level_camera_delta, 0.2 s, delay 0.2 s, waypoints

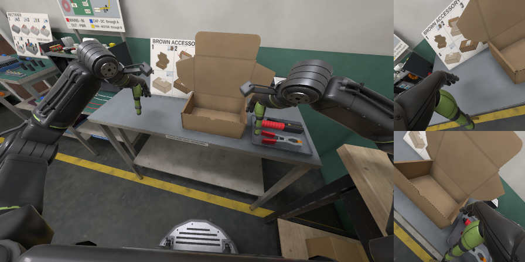R 200 318 347, 0 100 0, 5 0 100, 96, tips 15 -12 123, 21 106 124, 4 106 125, -13 107 122, -28 104 102. L -214 312 444, 0 100 0, -5 0 -100, 96, tips 15 12 123, 21 -106 124, 4 -106 125, -13 -107 122, -28 -104 102. Base. Camera 448, 0 73 68, 100 0 0

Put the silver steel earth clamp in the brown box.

R499504506499500500500 L500504506499500500500
